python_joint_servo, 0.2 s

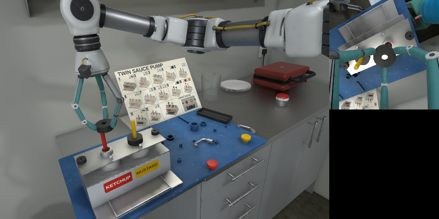R joints 78 55 -63 84 -99 107 -130, 557 -322 242, -1 0 -100, 92 -40 -1, 42, tips 0 -26 198, 24 14 199, -24 15 199. Torso joints 498. Base. Camera 381 203 525, 1 -90 -43, -100 2 -6
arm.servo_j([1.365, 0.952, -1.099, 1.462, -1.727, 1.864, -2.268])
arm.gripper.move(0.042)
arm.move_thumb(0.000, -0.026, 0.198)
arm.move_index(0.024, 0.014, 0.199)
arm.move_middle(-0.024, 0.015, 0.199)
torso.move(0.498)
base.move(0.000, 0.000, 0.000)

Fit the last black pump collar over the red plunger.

arm.servo_j([1.354, 0.933, -1.112, 1.433, -1.748, 1.833, -2.370])
arm.gripper.move(0.028)
arm.move_thumb(0.000, -0.013, 0.195)
arm.move_index(0.003, 0.002, 0.192)
arm.move_middle(-0.004, 0.003, 0.192)
